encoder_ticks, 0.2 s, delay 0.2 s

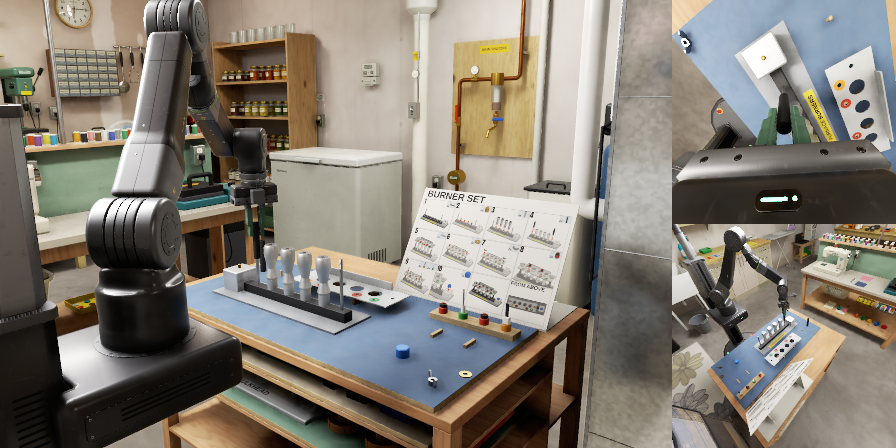R joints -37 43 82 0 55 -30, 516 264 187, 0 0 -100, 92 -40 0, 17. Torso joints 479. Base. Camera -365 -853 524, 71 67 -22, 68 -73 -2
1625,2535,2985,2049,2672,1711,17,479,0,0,2048

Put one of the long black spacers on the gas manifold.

1625,2588,3001,2050,2603,1711,13,479,0,0,2048
